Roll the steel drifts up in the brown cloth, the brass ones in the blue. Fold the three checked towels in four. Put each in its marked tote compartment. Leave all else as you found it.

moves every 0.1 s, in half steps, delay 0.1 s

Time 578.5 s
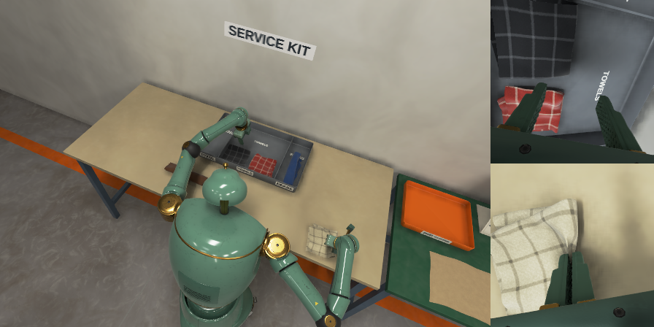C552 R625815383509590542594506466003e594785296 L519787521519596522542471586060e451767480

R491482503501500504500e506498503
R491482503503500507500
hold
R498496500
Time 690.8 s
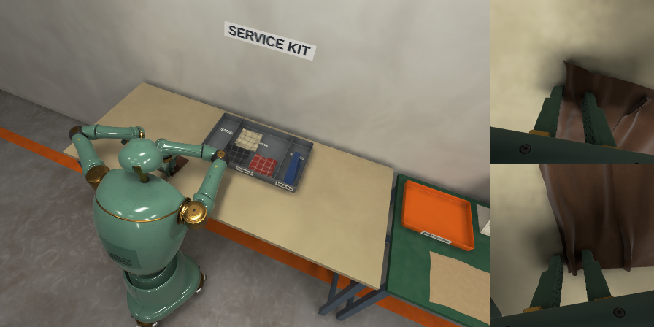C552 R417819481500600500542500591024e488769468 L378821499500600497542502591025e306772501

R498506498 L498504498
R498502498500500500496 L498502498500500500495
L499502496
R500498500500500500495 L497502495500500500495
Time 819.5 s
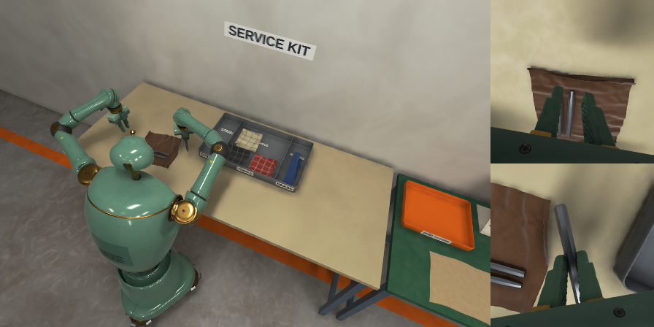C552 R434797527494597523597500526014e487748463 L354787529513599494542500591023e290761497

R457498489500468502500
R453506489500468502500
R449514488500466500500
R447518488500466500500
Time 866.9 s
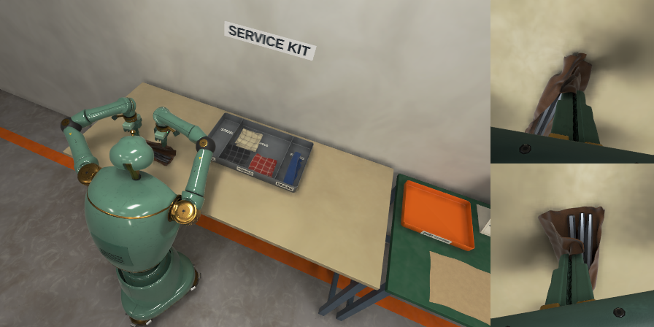C552 R408795512489599498477496403003e470747468 L368798526505599491524508597002e300761505

R512506542502502502500 L512506538500500500500
R512508542502502502500 L512506538
R512506542502500502500 L512506538498498500500
R512508542501500504500 L510506538
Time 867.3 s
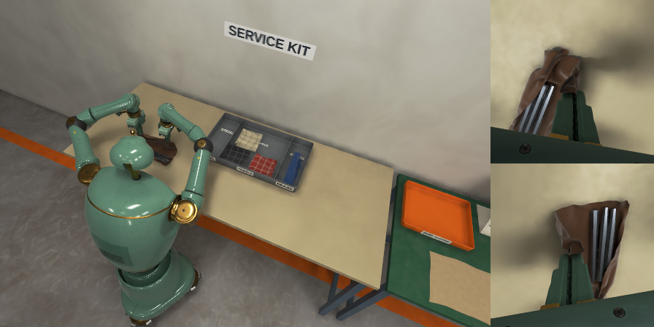C552 R411797522487599499476496403003e468750470 L371799534505599490524508597002e305761508

R510518540 L510516536500500500500
R510528538504500503500 L511524532
R510532536504500503500 L509528532
R510532536 L509528532
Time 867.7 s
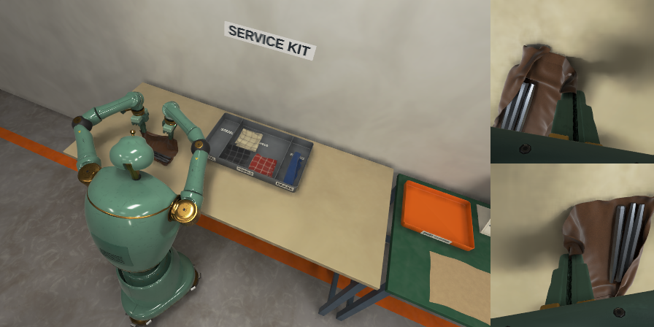C552 R414802531485599500476496403003e464756472 L373803542505599489524509597002e310763511

R509530536502500502500 L509530532
R509528534502500502500 L509528530
R505518519502500502500 L505516517
L501504504
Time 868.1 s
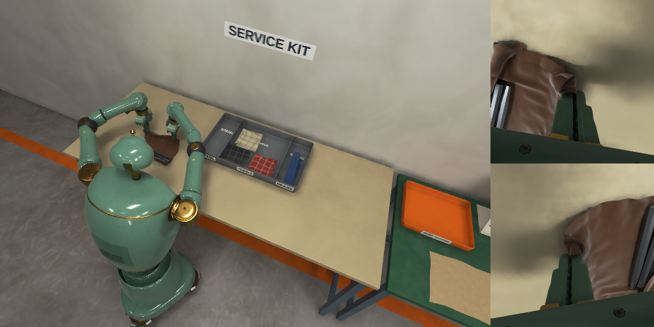C552 R416808539483598500476496403003e458762474 L376810549505599489524509597002e314767513

hold
hold
hold
R501508506500500502500 L501508504
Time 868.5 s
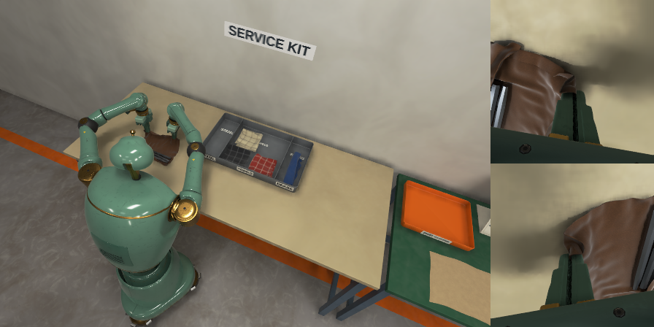C552 R416809539483598501476497403003e458763474 L376810549505599490524508597002e315768513

R504516513 L502516511498500502500
R504522515502500502500 L504520515
R504520515502500502500 L504520515
R504520513501500504500 L504518513500500500500
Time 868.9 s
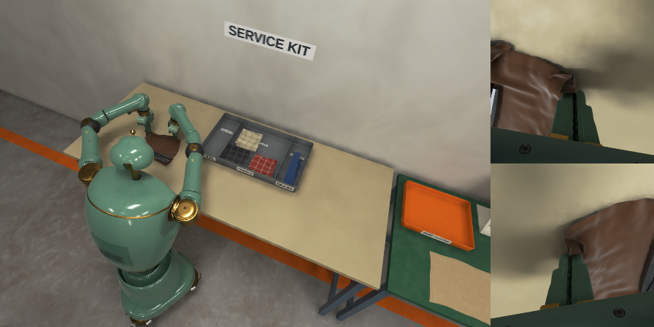C552 R417813542481598501476496403003e456765475 L376813552504599489524510597002e317769514

R504520513 L502520511
R502518511501500504500 L502518511498500500500
R503514509503500507500 L503514509496500501500
R505512509503500507500 L503512509496500501500
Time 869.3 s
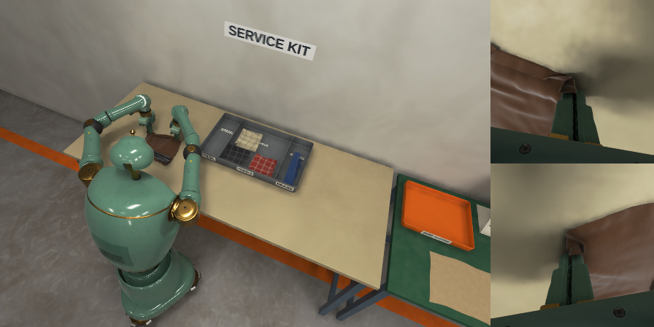C552 R417817544478597502476496403003e453769475 L377818555504599487524511596002e319772515

R505512507501500506510 L503512507498500502510
R501508506501502504506 L501508506500500500506
R501502504504502503506 L501504504502500498504
R500500502504500501500 L502500502504500499500
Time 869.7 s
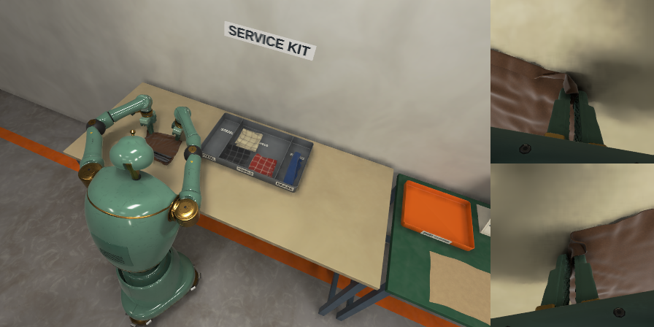C552 R418819546474596503476497403007e453771475 L377820557504599486524513596007e322773516

R500500502504500501500 L499500504506500499500
R503500509506500503500 L500500510506500499500
R508500513508500503500 L504500515506500499500
R507500517508500503500 L505500519506500499500
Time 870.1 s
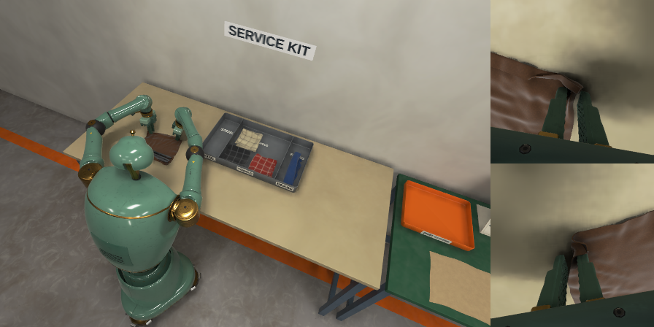C552 R419820548472596507476500403014e456771475 L378821558505599490524509597014e321774516

R506496515508500503506 L501496516506500499506
R502484502504500499500 L497484506507500497500
R504468488499500492506 L494468497509500497506
R501462482498500489500 L493460493508500499500
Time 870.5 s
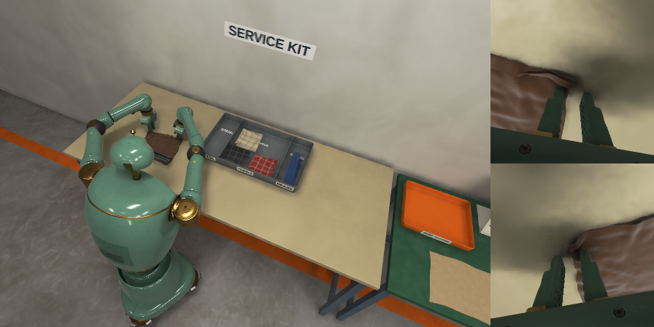C552 R420818550473596510476503403026e457771475 L378819561506600494524504597026e322774516

R499462478497500491513e513468496 L490464486506498499508
R493474456496500489500e537466494 L485474467
R485482431494500485512e555464486 L478480446502500500509
R481486416494500485500e551462486 L474482435
